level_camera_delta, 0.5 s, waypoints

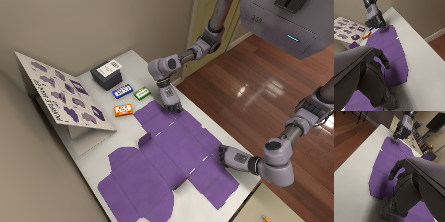R 62 731 466, 6 99 -9, 53 -11 -84, 26, tips 16 18 108, 23 74 109, 5 43 75, -11 40 66, -27 38 60. L 290 730 210, -9 99 7, 78 11 -61, 26, tips 15 -18 108, 23 -75 109, 5 -44 74, -11 -40 66, -27 -38 59. Base. Camera 746, 4 85 52, 100 -4 0

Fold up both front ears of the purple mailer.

R499514501500501500501t500499500i500500500m500499500r500500500l500500499 L493514504500501500499t500500500i500500500m500500499r500501500l500501500 B500500500
